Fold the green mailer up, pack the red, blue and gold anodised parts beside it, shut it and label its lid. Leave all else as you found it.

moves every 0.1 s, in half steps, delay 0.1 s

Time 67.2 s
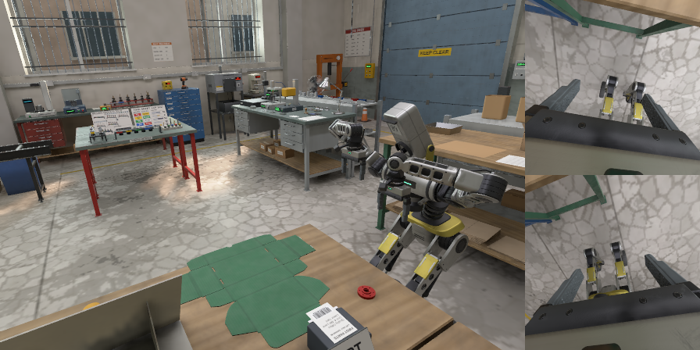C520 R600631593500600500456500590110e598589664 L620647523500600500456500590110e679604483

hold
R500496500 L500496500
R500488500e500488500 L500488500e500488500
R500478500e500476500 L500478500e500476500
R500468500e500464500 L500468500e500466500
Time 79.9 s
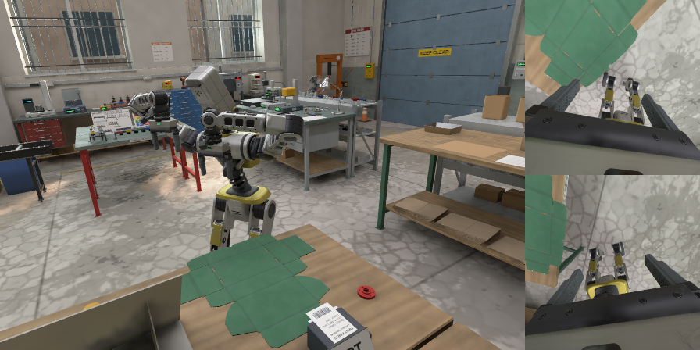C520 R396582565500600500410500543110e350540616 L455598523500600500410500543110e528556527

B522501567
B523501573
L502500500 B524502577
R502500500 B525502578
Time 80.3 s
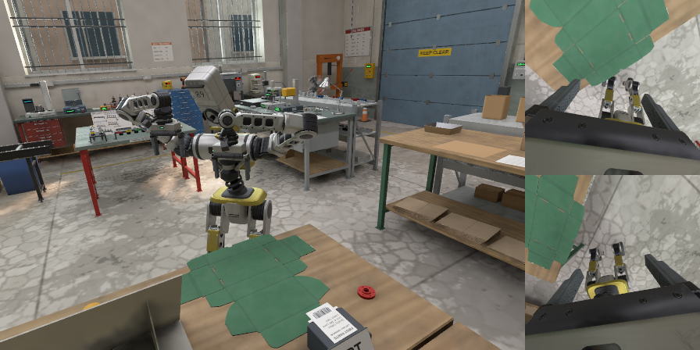C520 R404582547500600500404500527110e350540593 L470598516500600500404500526110e540556532

B525502577
B524502575
B522502571
B520501565
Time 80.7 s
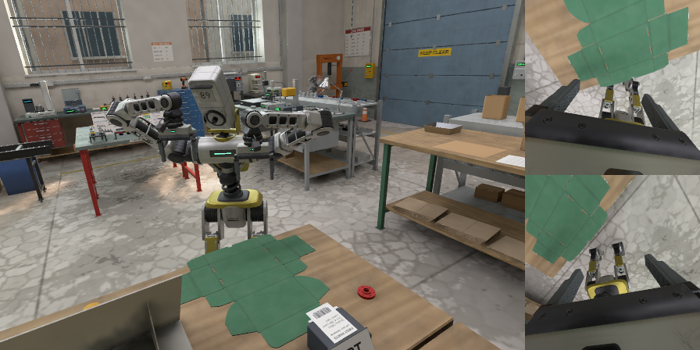C520 R422582524500600500400500501110e360540551 L494598511500600500400500501110e558556547

B518501557
R498500500 L498500500 B515500547
R498500500 B512500536
L498500500 B508500525
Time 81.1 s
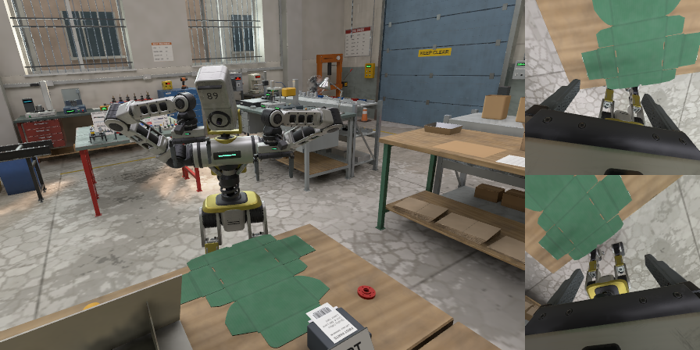C520 R435582514500600500401500486110e367540534 L508598511500600500401500486110e565556554

B504500513
R499500502
L498500500
hold
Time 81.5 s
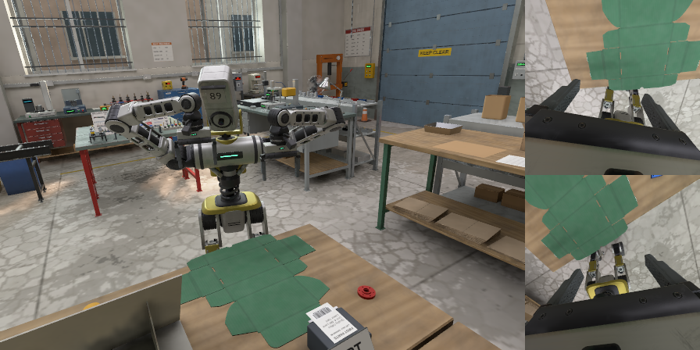C520 R439582511500600500402500481110e370540528 L512598512500600500402500481110e567556557

hold
R500506502500502500488 L500506498
R502536510500516500500 L488540493500494500500
R506568517500530500477 L478578485500488500497
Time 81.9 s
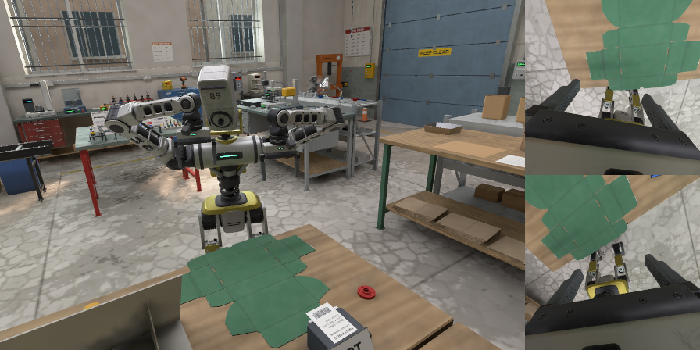C520 R439583511500600500402500482109e370540528 L512599512500600500402500481110e567556557

R507582519500536500500e497504497 L475596481500486500500
R507582521500536500488e500502498 L475598481500486500500
R508582523500536500500e505502495 L475596481500486500500
R508584523500536500488e510502491 L475596481500486500496
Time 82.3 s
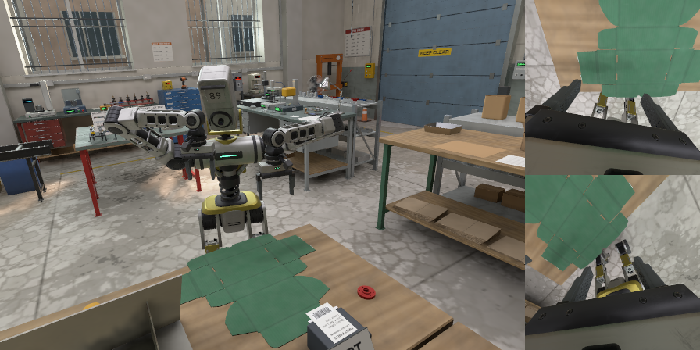C520 R441601516500600500400500510074e370542527 L506620508500600500404500471107e564563548

R508584523500538500500e518500487 L473596482498486500500
R506582523500538500488e521498487 L473596482498484500500
R505582521500536498500e527498485 L475596481498484500500
R507582521500536498487e535498483 L474596479500486500497
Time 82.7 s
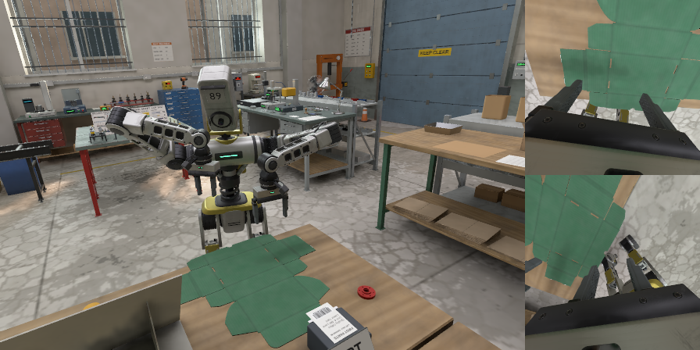C520 R442617520499600500406499534050e373541524 L501638504500600500408500461103e560568541

R508582523500536500500e547498480 L475596481500486502500
R508582523500538500488e554500479 L477590483499486502500
R507582521500538498500e562502477 L487556489498492500500
R507582521500536498488e572504476 L495518495
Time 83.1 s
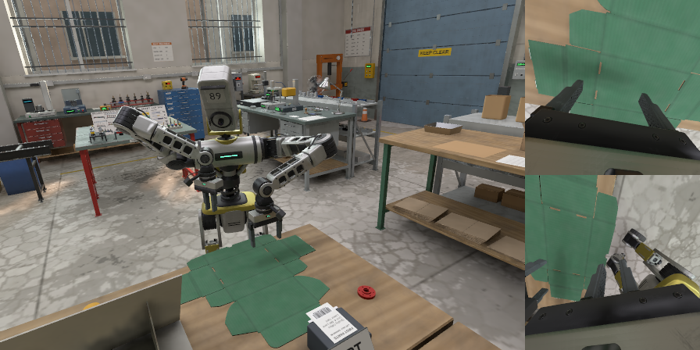C520 R444637526500600500421500561025e387541519 L495661500500600500413500451100e553579532

R508582523500536500500e583508478
R508582523500538500488e587520477
R505580521500536500500e570542465
R505572519500532498500e545562456
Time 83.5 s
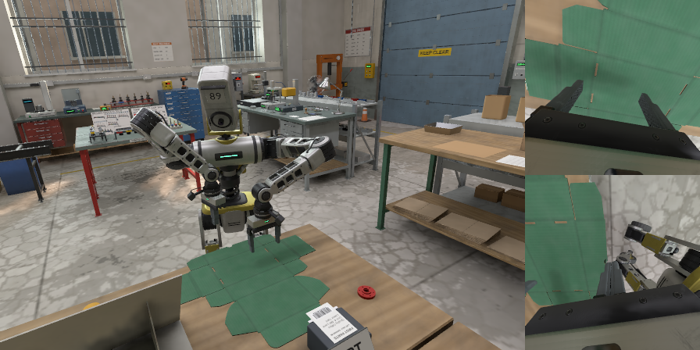C520 R445655530499600500440500580000e404546512 L495661500500600500413500451100e553579532

R505546513500522498500e516554465
R503520505500510500500e499532480
R500504500500504500500
hold
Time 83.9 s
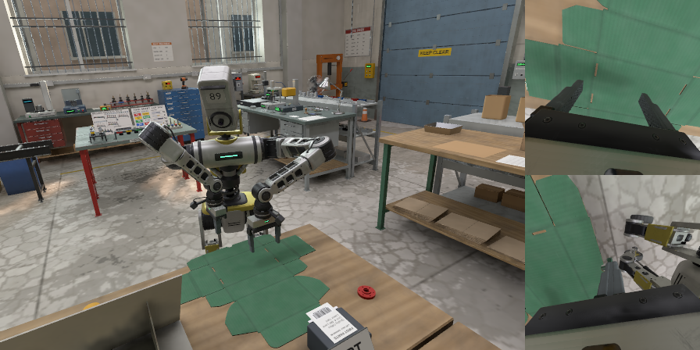C520 R446664533500600500451500587000e406554507 L495661500500600500413500451100e553579532

R500500500
hold
R502506500 L500508500
R503534495e501546477 L502542500
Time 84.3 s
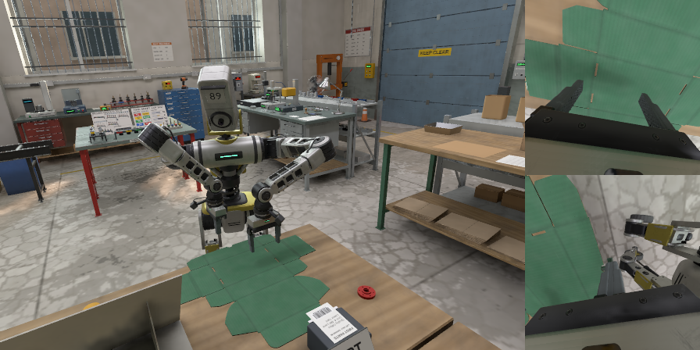C520 R446664533500600500451500587000e406554507 L495661500500600500413500451100e553579532

R506564492e496590460 L502576501
R506572492e488606460 L502580501
R507562494e480596470 L502564500
R503544497e484572483 L502546500
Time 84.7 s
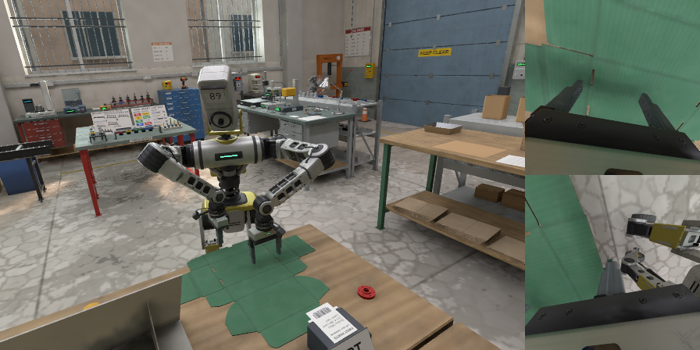C520 R447677531500600501451499587000e405570501 L495676500500600500413500451100e552586530

R503526495e490540492 L500532500
R506512490e491520496 L502522500
R507504488e489516498
R507502486e485512497
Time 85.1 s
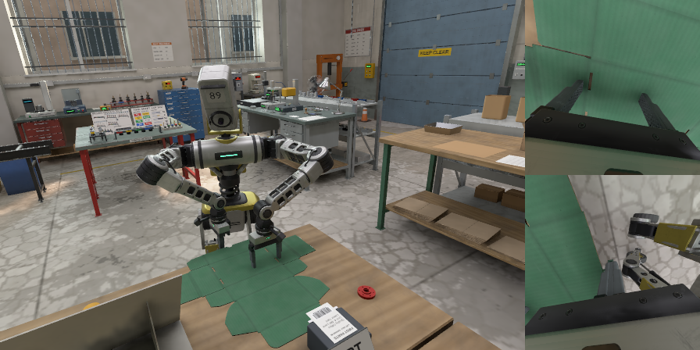C520 R448682530500600500451500587000e402581498 L495679500500600500413500451100e551589530

R507500486e487512499
Re494506499
R504498493
R506490490e490500500
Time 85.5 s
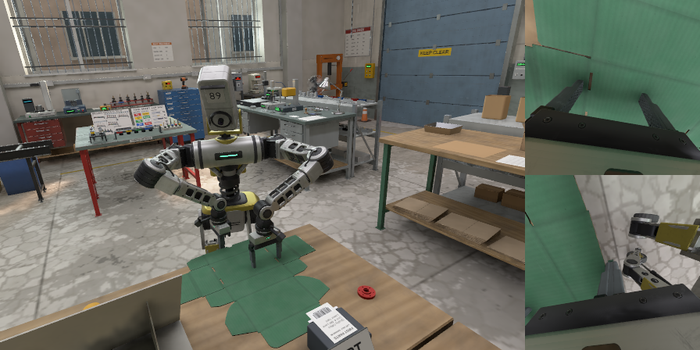C520 R449682529499600501451499587000e400583498 L495679500500600500413500451100e551589530

R507480488e486496501
R507474488
R509474487 L500522502
R511474487
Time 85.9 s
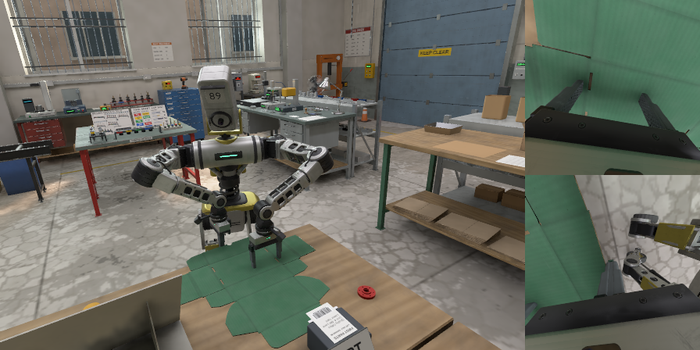C520 R449677528499600501451499587000e398581498 L495679500500600500413500451100e551589530

R512470483
R514466480
R517466477
R518468473
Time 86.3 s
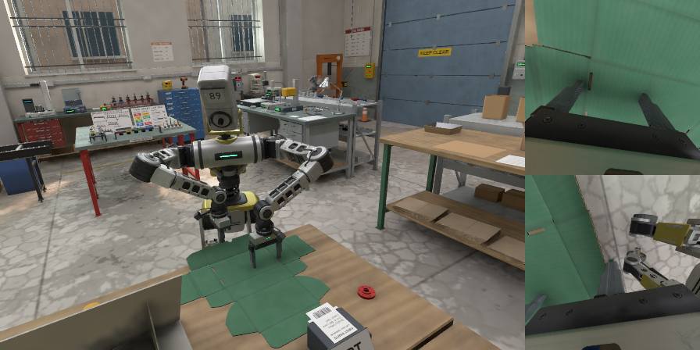C520 R450672526499600501451499587000e397578499 L495679500500600499413500450100e551589530

R520468471
R524466463499500496500
R528468456501500494500
R531472449503500487500
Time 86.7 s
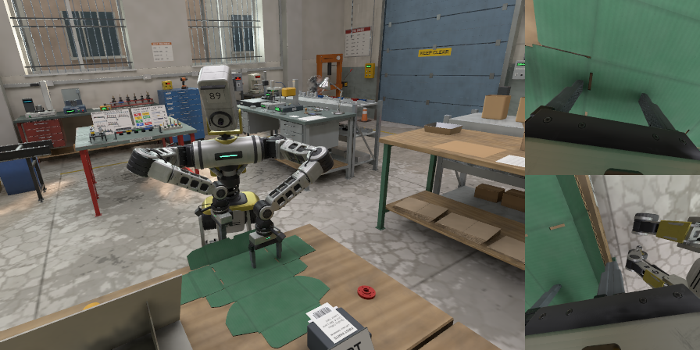C520 R454664519500600501451499587000e394573500 L495679500500600499413500450100e551589530

R532480447507500480500
R534488444507500469500
R533496442502500465500e450520506
R532508445499498461500
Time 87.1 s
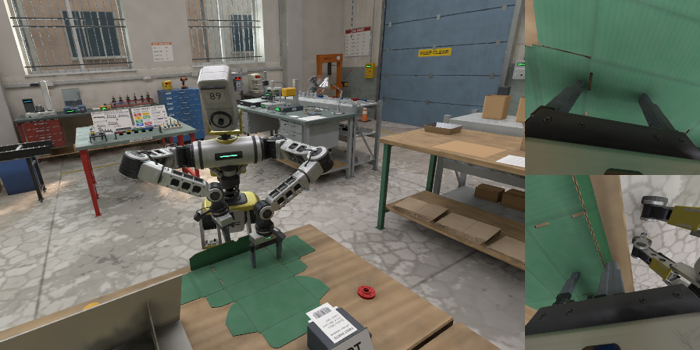C520 R460662509520598506451505587000e385577501 L495679500500600499413500450100e551589530

R530520445495498464500
R526532453492498469500
R521542458488498478500
R517548467490498486500
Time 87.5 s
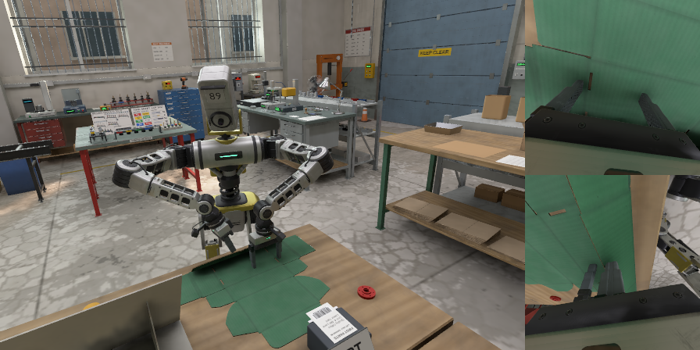C520 R465667501540592503452518586000e379584502 L495679500500600499413500450100e551589530

R514554474492500494500
R508550482
R505542486
hold
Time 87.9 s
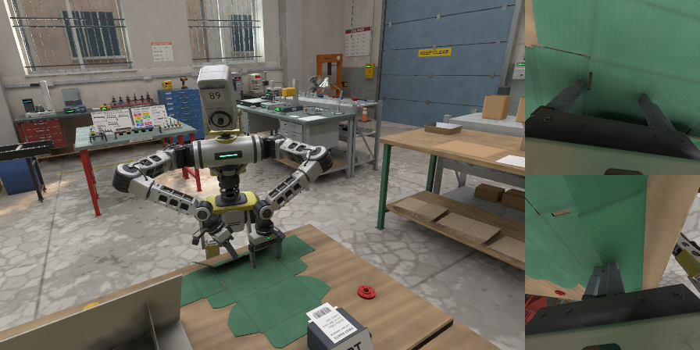C520 R467670498545589499452525584000e378588502 L495679500501600499413500451100e551589530

hold
hold
hold
hold
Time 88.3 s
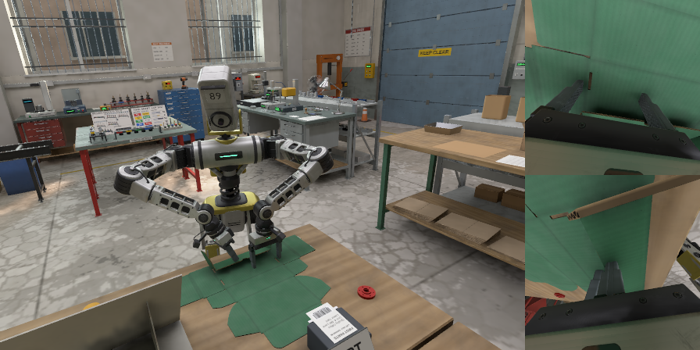C520 R467673497545590499452525584000e379590501 L495679500500600499413500451100e551589530

hold
hold
R498512499
R492482508506500509500
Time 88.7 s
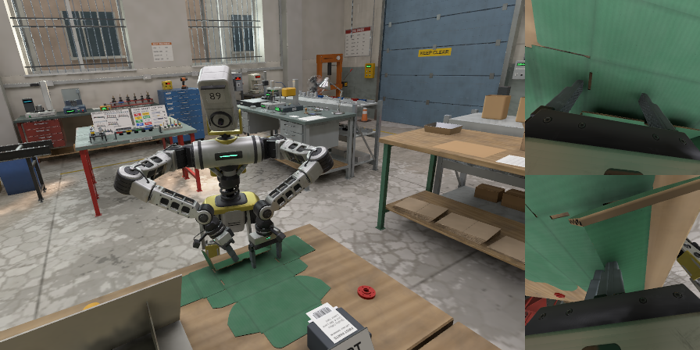C520 R467673497545589499452525584000e379590501 L495679500500600499413500451100e551589530

R482450521513498518500
R472440538514498523500e501442504
R462448548514500523500
R447464552519500512500
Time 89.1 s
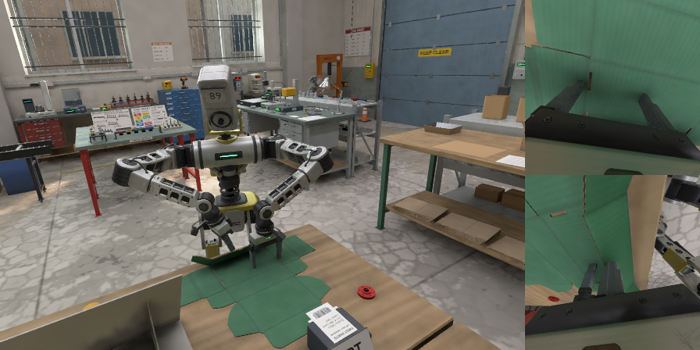C520 R463663503534594506449513585000e379582502 L495679500500600499413500451100e551589530

R434478549526498496510
R422494544524498488508
R417508539517500486511
R415520531513500486500
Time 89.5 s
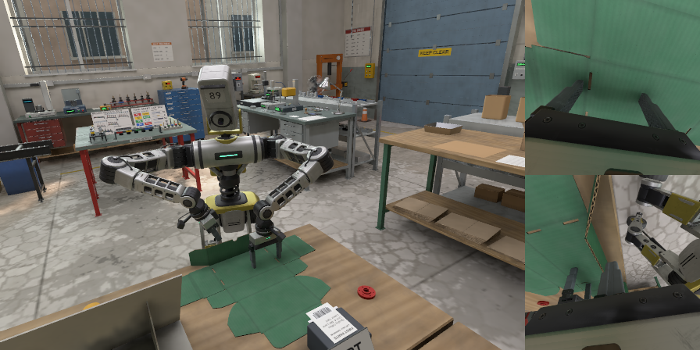C520 R448659513537591520449501586000e364582509 L495679500500600499413500451100e551589530

R417530522510500489512
R423542504508498490500
R428550485508498490500
R432558473506500492500
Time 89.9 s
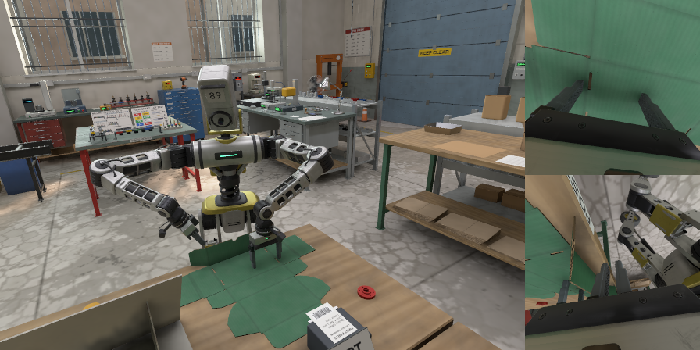C520 R431666516545586526449501586012e346589524 L495679500500600499413500451100e551589530

R441556467505500495514
R471536458503500497500e504506493
R505514452501500498518
R516502447
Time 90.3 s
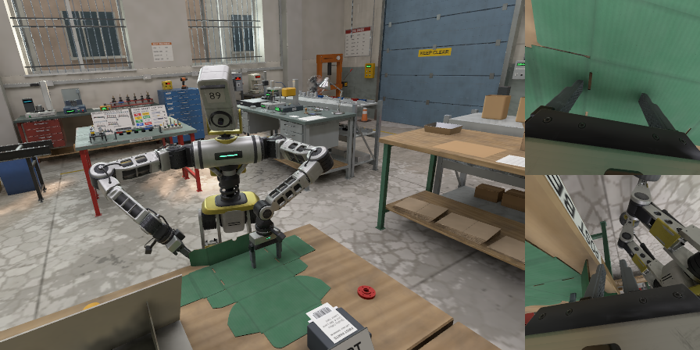C520 R421675509548583529449500586040e342593528 L495679500500600499413500451100e551589530

R510500450500500502520
R509496454
R515492461498500500506
R523492470
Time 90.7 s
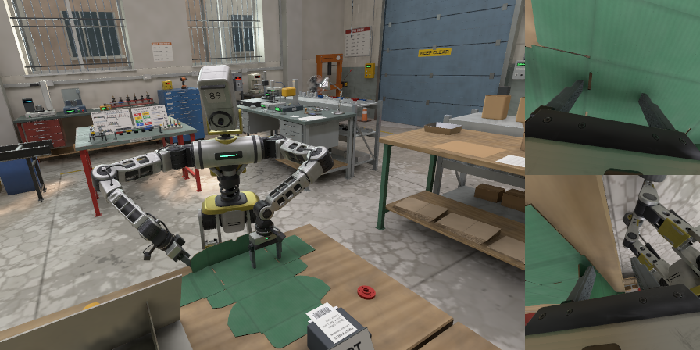C520 R424674498548583528449500586070e348594521 L495679500500600499413500451100e551589530

R531492476499500502500
R539492482497500505500
R545492489497500505500
R549496498497500505500e534488471
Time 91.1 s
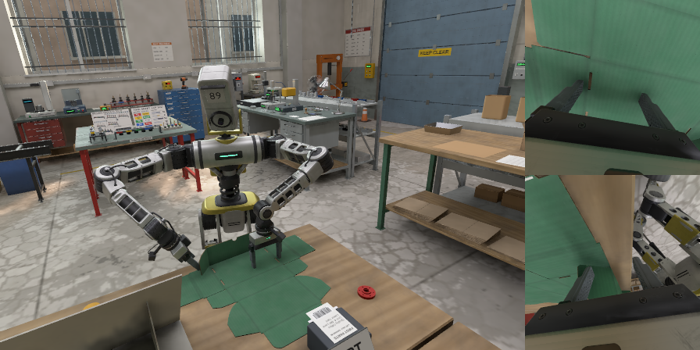C520 R431672495546584527449500586070e352593517 L495679500500600499413500451100e551589530

R549498509497500505500e534484471
R547500517
R545502524499500502500
R541502531
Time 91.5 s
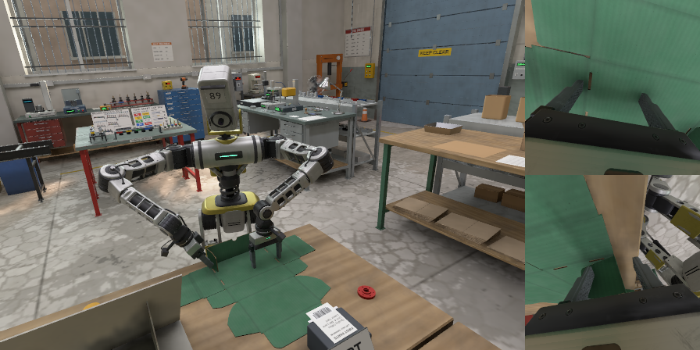C520 R441672497544586526449500586070e359591511 L495679500500600499413500451100e551589530

R538500536500502500465
R538502528500506498500
R537502516498508499500
R524500506498506499500
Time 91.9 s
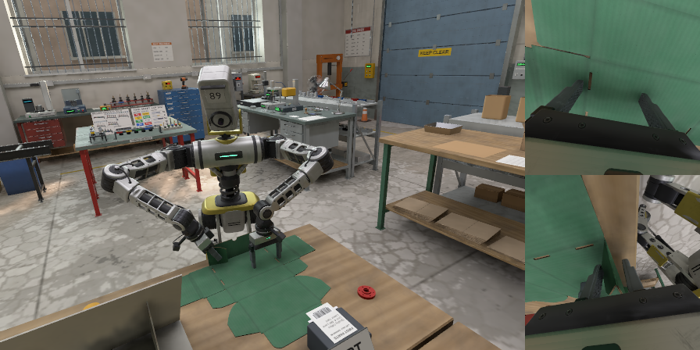C520 R449672503544587523452501588035e364590508 L495679500500600499413500451100e551589530

hold
hold
R500502498502500500465
hold
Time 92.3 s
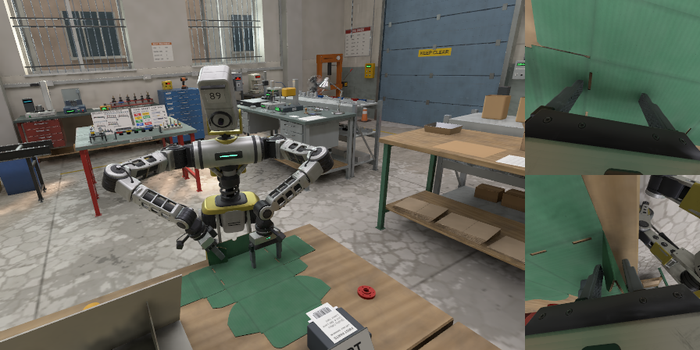C520 R452672504545586522453502588018e366589507 L495679500500600499413500451100e551589530

hold
hold
L500516502
L502490501502498500500
R500502500500502500500 L506456501500496500480
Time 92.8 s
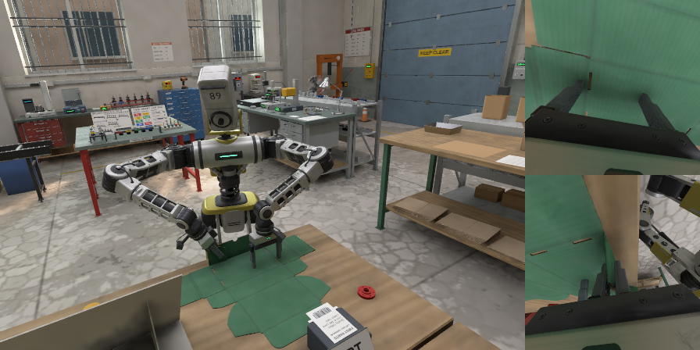C520 R452672504545586522454502589010e366589507 L495678500500600500413501450100e551588530

R501502506500512502500 L514420505e526446522
R505502511500524502500 L523404517500500502467
R508502515500532500500e493496504 L528408532505506503500
R510502514500532500500e487512505 L528422547509514502476
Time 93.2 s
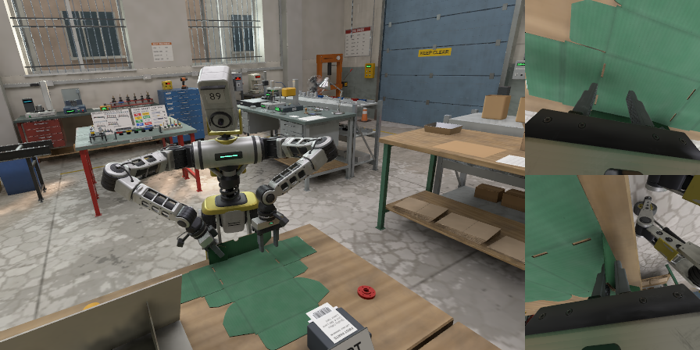C520 R452672505547587517464502593010e365588508 L499662502499600500414500450052e556580534

R510502514500532500500e495508503 L519450559513524503500
R509502512500530500500e502502500 L510478567516530506481
R508502508502518500500e506502499 L505498573518532506500
R503502503502508500500 L502508576518530506492e516510517
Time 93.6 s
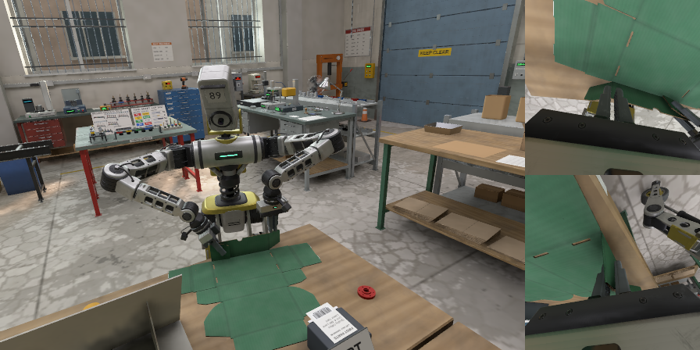C520 R454672508550587505485502599010e364589508 L503653515497599510406500466008e564574542

L497522579514522505500
R500502500 L492532578509514502500
L493526555504508501500
L495512524
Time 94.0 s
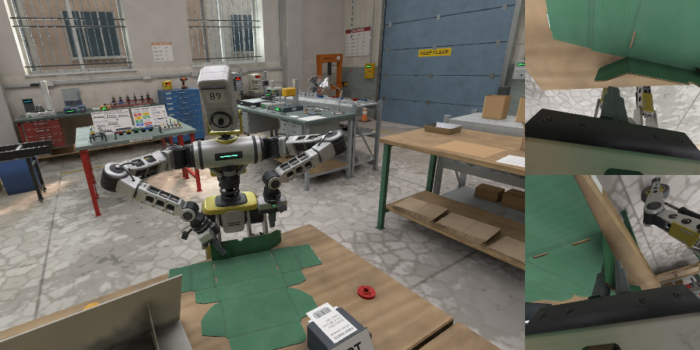C520 R455672508550586505487502599010e364588508 L502657532497598519402500481000e567577545

hold
L500502500502500500500
L500500500
hold
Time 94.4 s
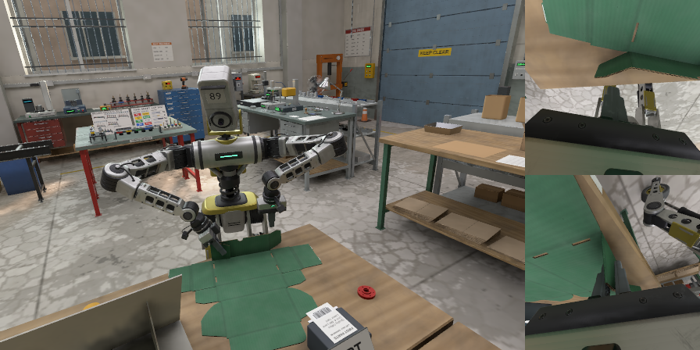C520 R455672508550586505487502599010e364588508 L502658533496598519402500481000e567578545

L498506500
L496542501500496500500
L497576503500492500500
L509574496500492500500
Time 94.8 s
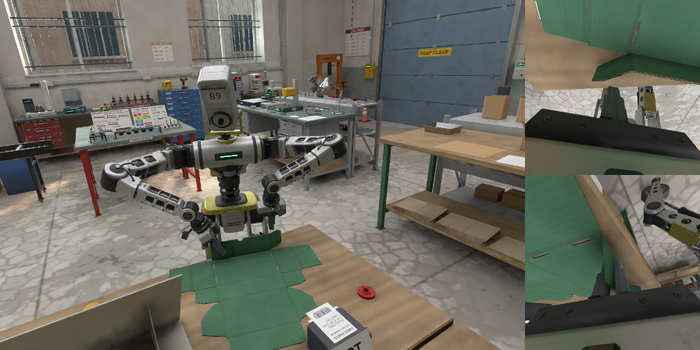C520 R455672508550586505487502599010e364588508 L501667534496598519402500479000e566583543

L525550484
L537524473
L541508465498500500500e514494517
L538500454494500499500
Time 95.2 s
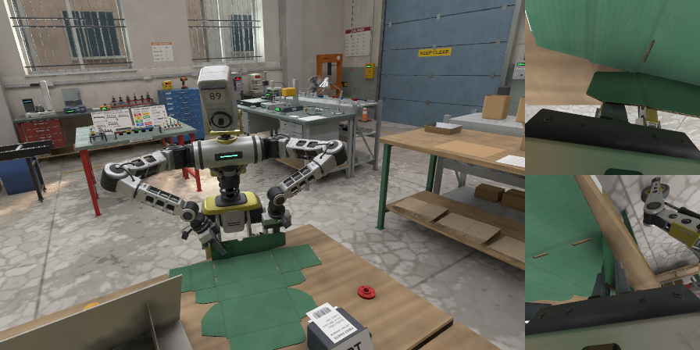C520 R455672508550586505487502599010e364588508 L507673530496598519403500477000e568587544

L528498446489500497500
L512500441485498496500
L496500439483500496500
L479500446483500496500
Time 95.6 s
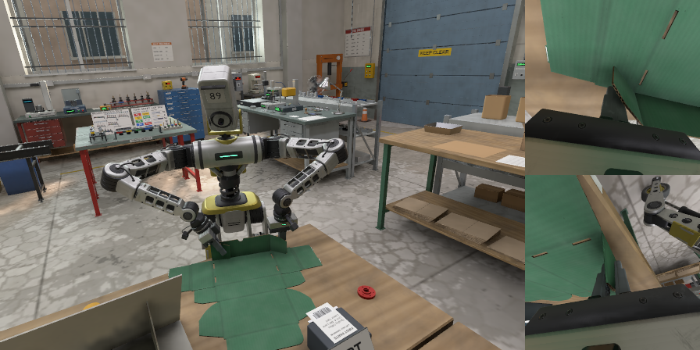C520 R455672508550586505487502599010e364588508 L511673518497599510403500476000e568585545

L466500453485500496500
L456500463489500497500
L448498473494500499500
L443500487
